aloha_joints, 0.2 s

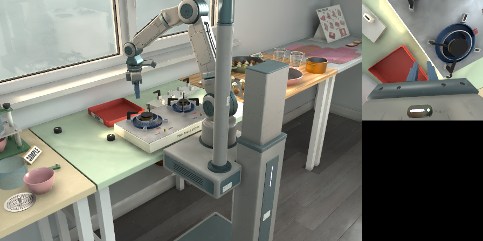R joints 8 19 22 110 -9 53 -40, 501 84 152, -1 -1 -100, -86 51 1, 22. Torso joints 481. Base. Camera -801 1013 795, 66 -61 -44, -69 -73 -1
[0.132, 0.335, 0.388, 1.920, -0.163, 0.931, -0.695, 0.20, 0.481, 0.000, 0.000, 0.000]

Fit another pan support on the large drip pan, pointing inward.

[0.227, 0.384, 0.383, 1.854, -0.184, 0.949, -0.916, 0.20, 0.481, 0.000, 0.000, 0.000]
